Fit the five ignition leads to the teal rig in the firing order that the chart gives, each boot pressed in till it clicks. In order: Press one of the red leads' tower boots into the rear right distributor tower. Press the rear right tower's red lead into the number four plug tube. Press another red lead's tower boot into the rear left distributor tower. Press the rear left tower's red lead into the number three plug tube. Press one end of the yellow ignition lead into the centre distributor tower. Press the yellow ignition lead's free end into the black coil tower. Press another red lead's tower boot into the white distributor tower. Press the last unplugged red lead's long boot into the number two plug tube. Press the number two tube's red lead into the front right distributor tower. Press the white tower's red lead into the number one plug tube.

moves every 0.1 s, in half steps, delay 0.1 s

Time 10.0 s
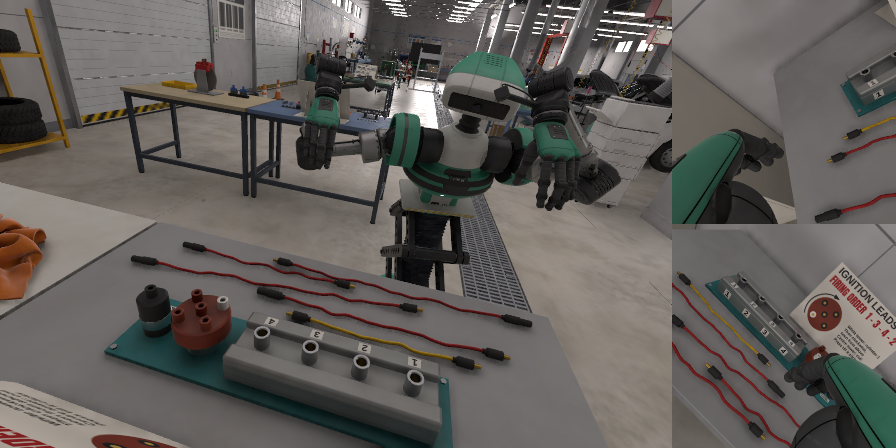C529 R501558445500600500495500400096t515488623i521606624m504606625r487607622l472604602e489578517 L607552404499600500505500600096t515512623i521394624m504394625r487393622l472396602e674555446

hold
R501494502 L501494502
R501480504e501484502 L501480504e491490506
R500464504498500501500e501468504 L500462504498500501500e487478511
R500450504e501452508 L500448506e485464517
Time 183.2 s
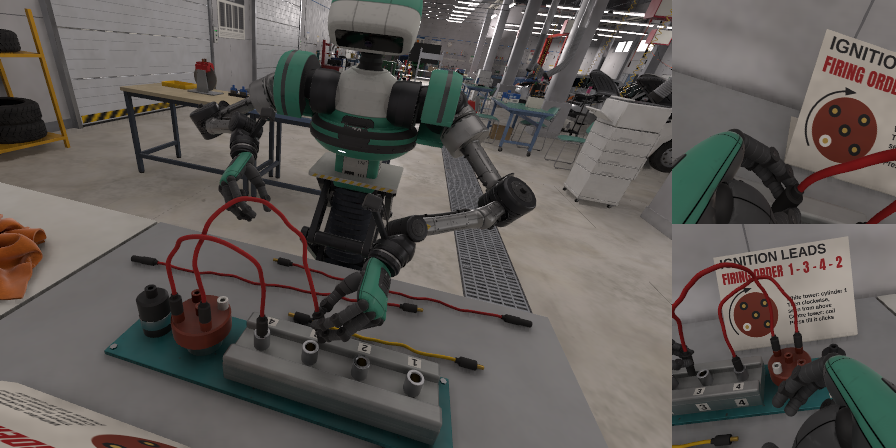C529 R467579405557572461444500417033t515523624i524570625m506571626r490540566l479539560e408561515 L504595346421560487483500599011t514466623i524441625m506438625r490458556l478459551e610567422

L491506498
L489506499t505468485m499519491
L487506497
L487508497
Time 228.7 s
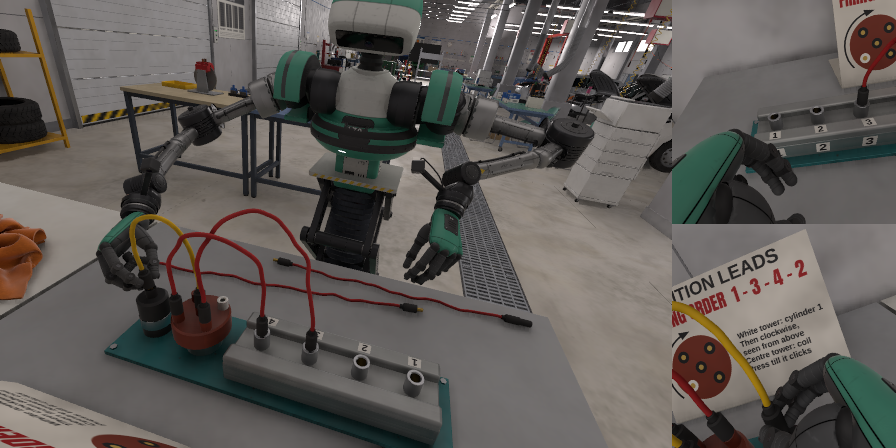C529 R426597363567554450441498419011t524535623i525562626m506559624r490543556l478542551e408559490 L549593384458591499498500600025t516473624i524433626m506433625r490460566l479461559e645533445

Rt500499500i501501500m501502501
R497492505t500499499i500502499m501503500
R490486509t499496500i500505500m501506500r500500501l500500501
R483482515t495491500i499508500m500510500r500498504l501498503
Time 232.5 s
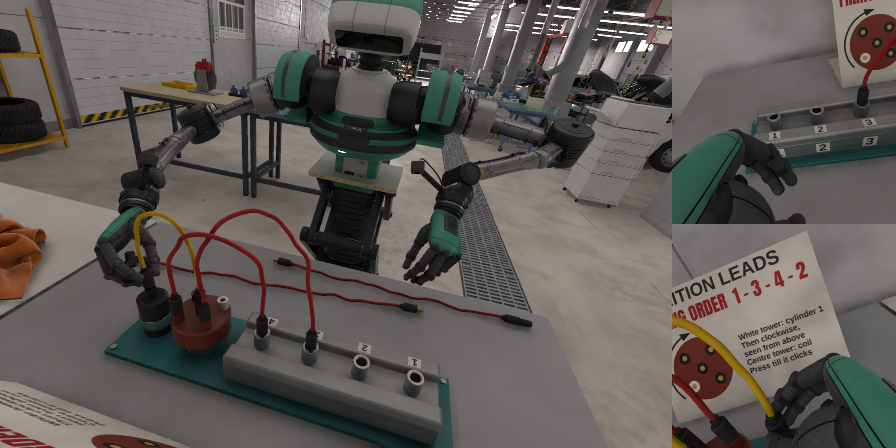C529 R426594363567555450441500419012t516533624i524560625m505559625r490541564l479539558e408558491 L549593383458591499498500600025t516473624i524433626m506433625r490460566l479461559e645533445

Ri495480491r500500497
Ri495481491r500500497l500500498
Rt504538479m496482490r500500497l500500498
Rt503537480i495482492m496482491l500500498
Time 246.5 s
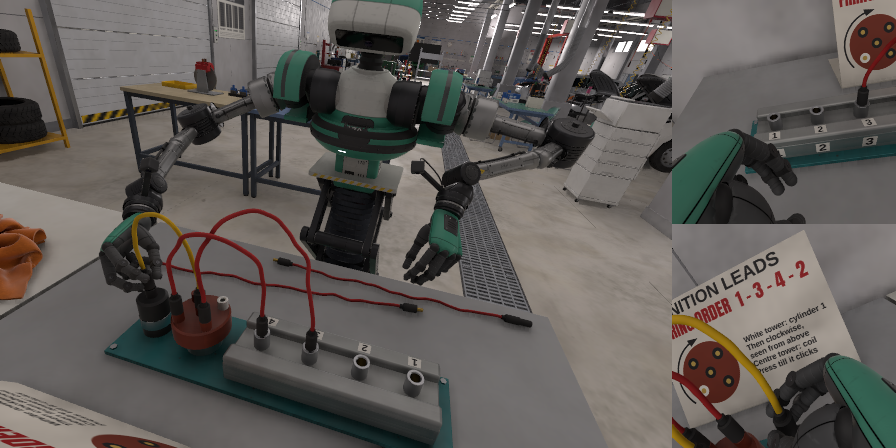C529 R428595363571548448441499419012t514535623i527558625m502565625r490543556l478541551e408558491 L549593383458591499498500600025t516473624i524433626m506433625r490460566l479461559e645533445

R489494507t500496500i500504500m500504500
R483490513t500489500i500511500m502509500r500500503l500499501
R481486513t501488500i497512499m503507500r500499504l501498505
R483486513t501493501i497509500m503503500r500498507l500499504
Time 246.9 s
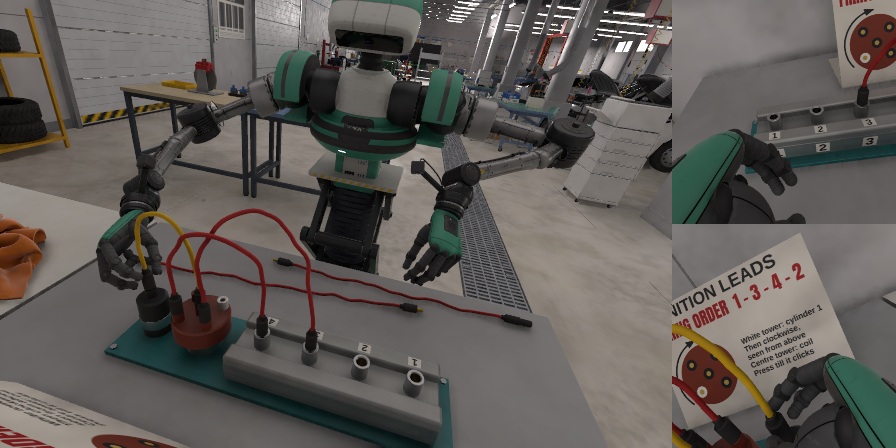C529 R425595365571548448441500420027t514527623i527566625m503571625r490543558l478541552e407558492 L549593383458591500498500600025t516473624i524433626m506433625r490460566l479461559e645533445

R486488510i498503501m502498500l500499503
R489494507t500501501i499499501r499500503l500500502
Rt500501500m501498500r500500502
Rl501500502
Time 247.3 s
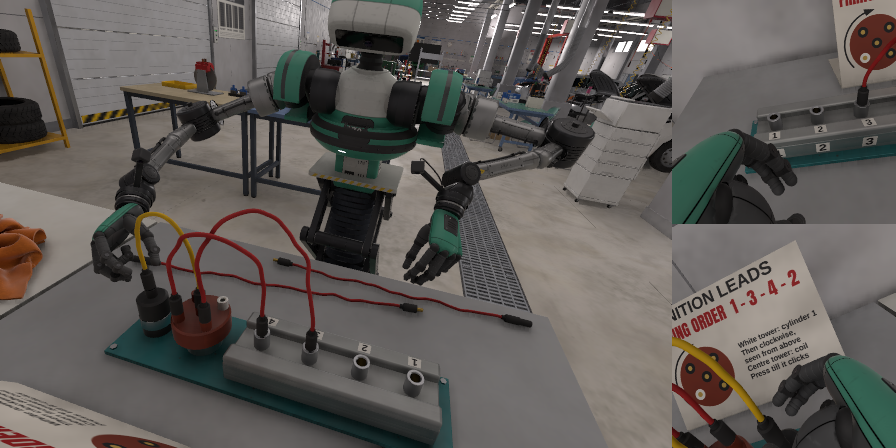C529 R423593366571548448441500420033t515523625i524571625m505571625r490541564l478540556e407557494 L549593383458591499498500600025t516473624i524433626m506433625r490460566l479461559e645533445

hold
Rr500499501l500500502
R504504499l500500502
R507510496r500499501
R510516491
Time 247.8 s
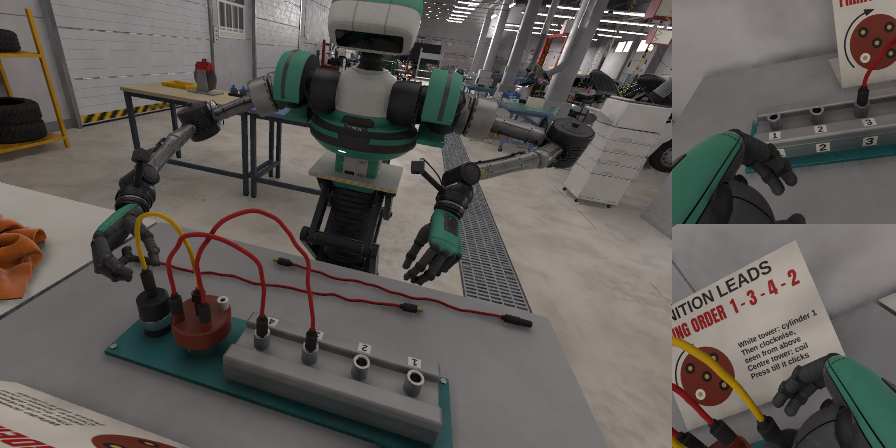C529 R423593366571548448441500419032t515523624i523570625m506570625r490540566l478539559e407557494 L549593383458591499498500600025t516473624i524433626m506433625r490460566l479461559e645533445

R514518488
R515514488
R512508491
R507502494
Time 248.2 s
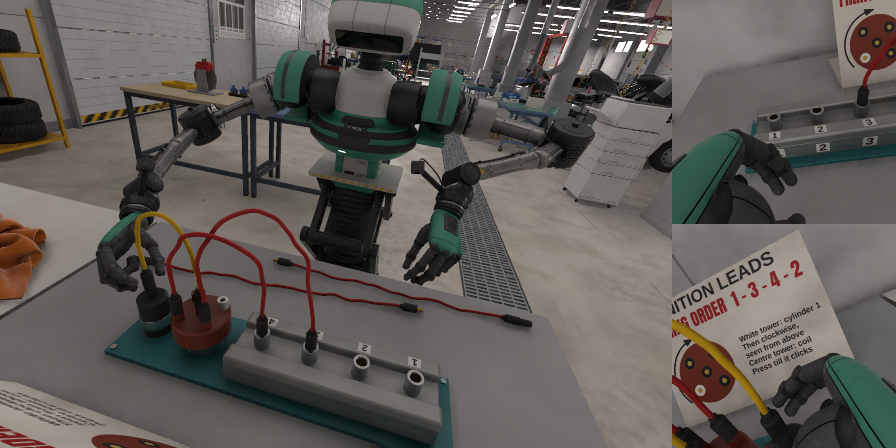C529 R426596364571548448441500419032t515523624i523570625m506570625r490540566l478539559e408559492 L549593383458591499498500600025t516473624i524433626m506433625r490460566l479461559e645533445

hold
hold
Rt500501500i500498500m500499500
Rt500507500i500493500m500493500
Rt500511500i500488500m500489500
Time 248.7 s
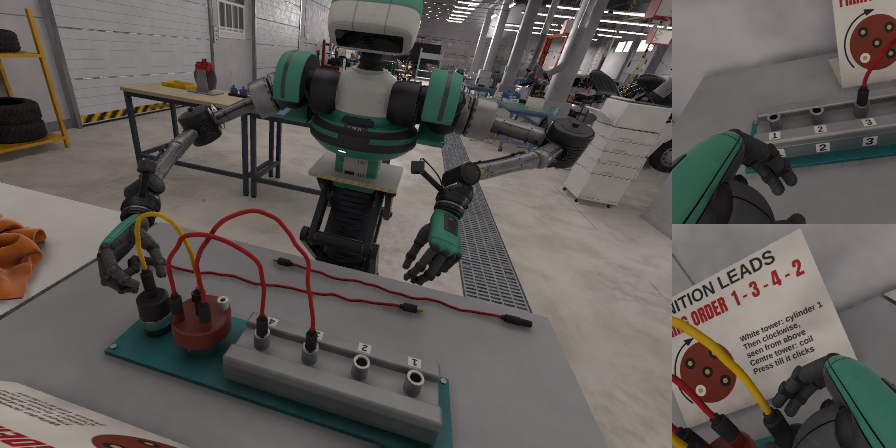C529 R426597363571547448441500419031t515524624i523569625m506569625r490540566l478539559e409560491 L549593383458591499498500600025t516473624i524433626m506433625r490460566l479461559e645533445

Rt500508500i500494500m500493500
Rt501509498i499495499m500496499r500500499l500500499
Rt503523491i498489496m500490495r500500497l501500498
Rt505537481i497481492m499482491l501500497
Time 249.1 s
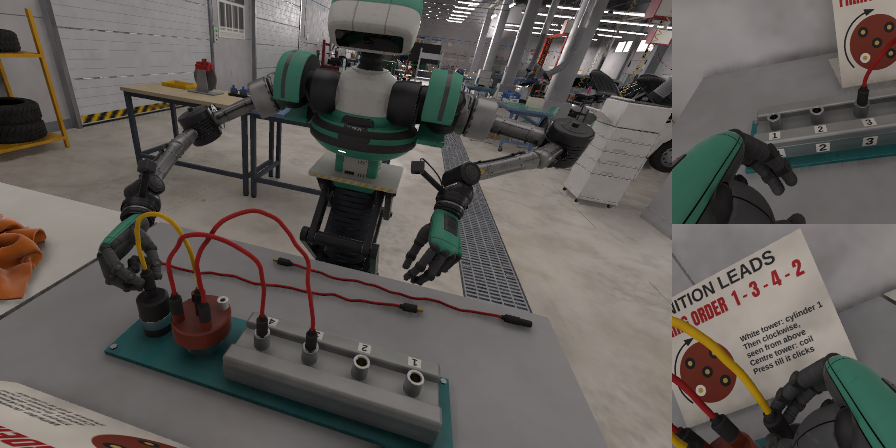C529 R426597364571548448441500419015t515532624i523561625m506562625r490540565l478539559e409560491 L549593383458591499498500600025t516473624i524433626m506433625r490460566l479461559e645533445

Rt505540478i497479490m499480489r500500497
Rt505540478i497477490m499479489r500500497l500500498
Rr500500497l500500498
Rt504539479i495479491m498480490r500500497l500501498
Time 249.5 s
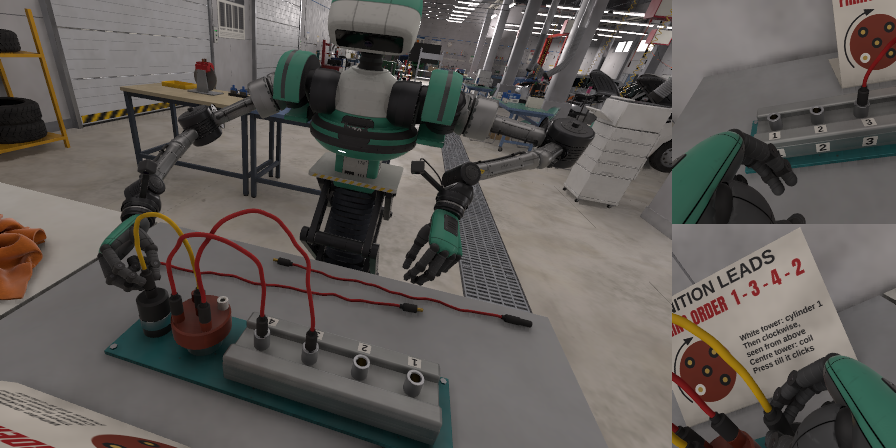C529 R426597364571548448441500419011t516534624i528559625m505560624r490540561l479540556e409560491 L549593383458591499498500600025t516473624i524433626m506433625r490460566l479461559e645533445

Rt504537480i491483492m502483491r500500497l501501498
Rt504533484i491485493m502485493l500501498
Rt503530487i494485494m501487494r500501498l500501498
Rt503529487l500501498
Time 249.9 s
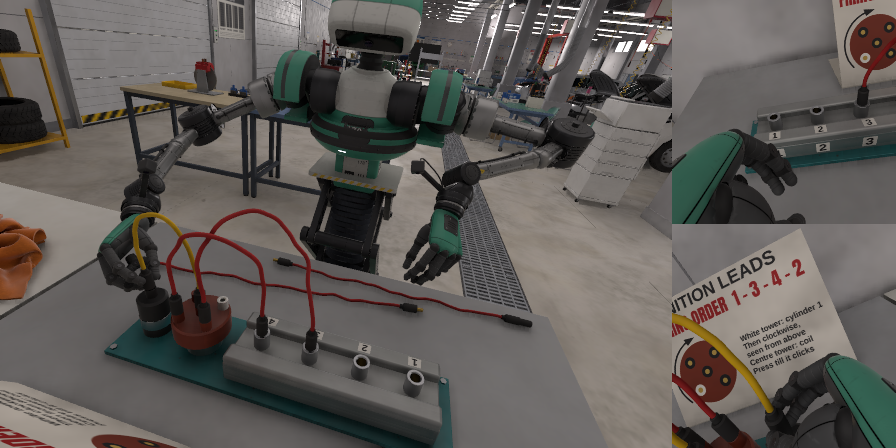C529 R426597364571548448441500419011t515534624i524560625m504560624r491540558l479541553e408559491 L549593383458591499498500600025t516473624i524433626m506433625r490460566l479461559e645533445

Rt503528487
R500500500t502527488m500488495r499501499l500501499
hold
Rt502529487i496484493m500487494r499501499
R500496500
R500494500
R500490500i496483493r500502499
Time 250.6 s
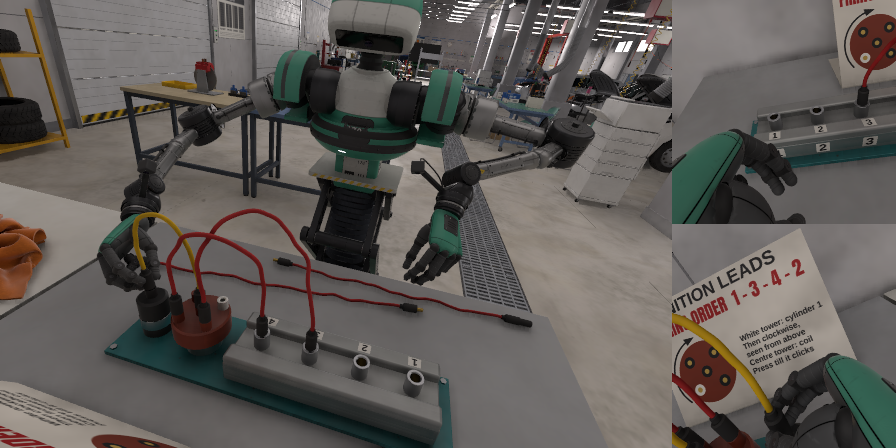C529 R426597364571548448441500419011t515534624i525560625m505560624r490542556l478542551e408559491 L549593383458591499498500600025t516473624i524433626m506433625r490460566l479461559e645533445

R500488500
R500488500t503530486
R500488500
hold
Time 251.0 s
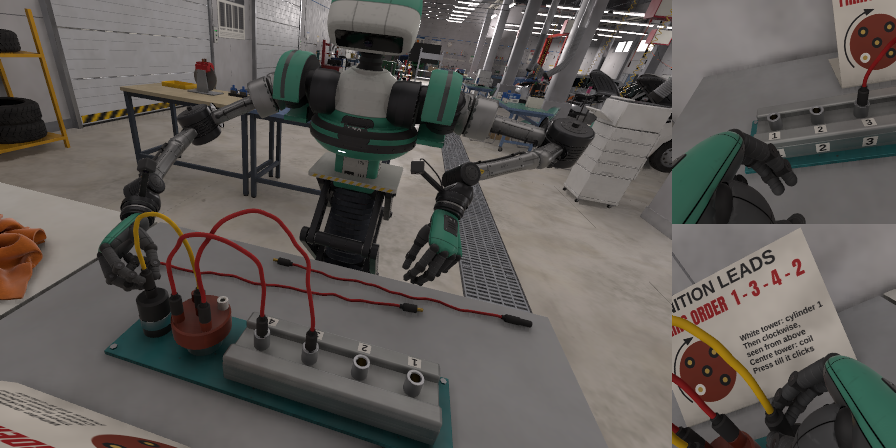C529 R426596364571548448441500419011t514534624i524560625m505560624r490543556l478542551e408559491 L549593383458591500498500600025t516473624i524433626m506433625r490460566l479461559e645533445

hold
hold
R500496500t503519493i498490496m500491496
R498502500t501503499i500498499m500498499
R495500505t500499500i500501500m500501500
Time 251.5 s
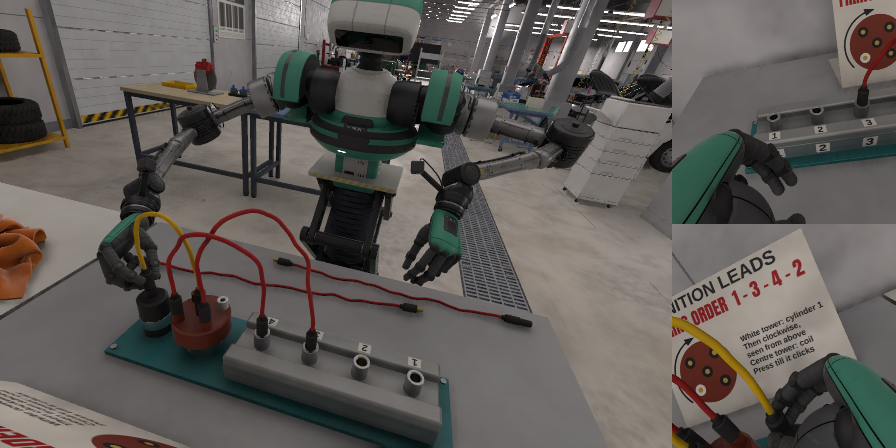C529 R426596363571548448441500419012t514533624i524560625m505560624r490543556l478542551e408559491 L549593383458591500498500600025t516473624i524433626m506433625r490460566l479461559e645533445

R490496509i500502500m500502500
R482486517t500499500i500502500m500502500
R474476521i500502499m500503500
R472462521t501493500i500507500m500508501r500498502l500499502
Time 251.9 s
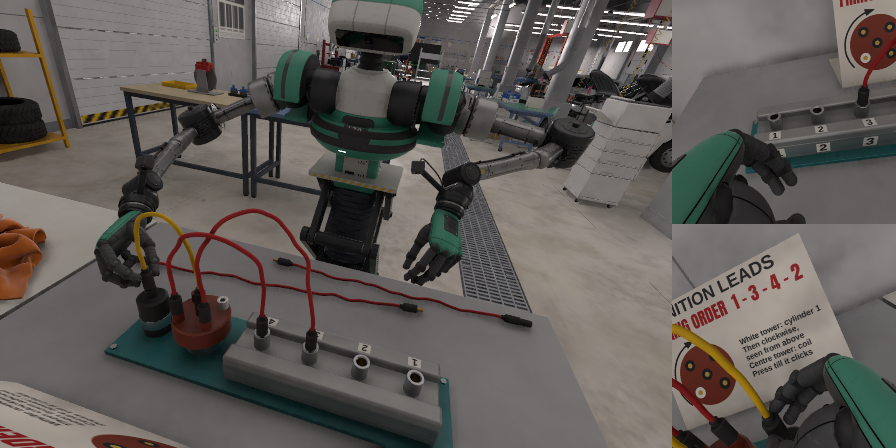C529 R424595365571547447440500420016t513531624i524562625m505562624r490543556l478542551e408559493 L549593383458591500498500600025t516473624i524433626m506433625r490460566l479461559e645533445

R478450520t501493500i500508500m501507501r500499504l500499503
R483436515t501494500r500498507l501498505
R490436509m501502500l500499503
R493448506r500500504l501498503e487470507
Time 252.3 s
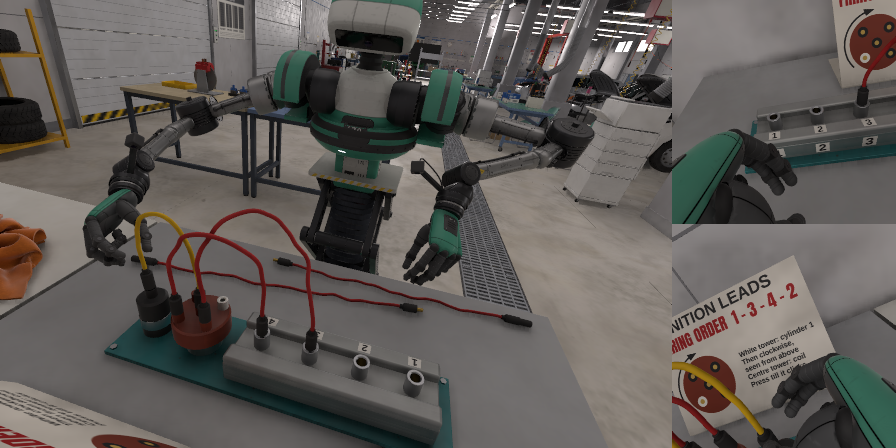C529 R419585369571547447440500420031t514524624i524570625m506569625r490541560l478541554e405553497 L549593383458591500498500600025t516473624i524433626m506433625r490460566l479461559e645533445

R497466503r500500502l501498503
R499482502r500500502l501499503
Rr500500502
Rr500500502
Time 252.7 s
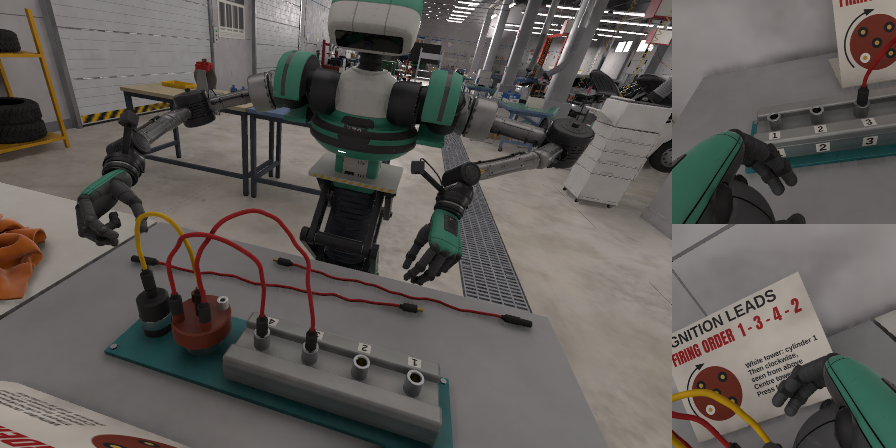C529 R418577369571547448441500420032t514523624i524571625m506570625r490541564l479539558e403549498 L549593383458591499498500600025t516473624i524433626m506433625r490460566l479461559e645533445

hold
R500498500 L500498500
R500488500e506504500 L500488500e500492502
R500470500e513502501 L500472500e501480504
R500452502498500500500e517494502 L500454502e500468506
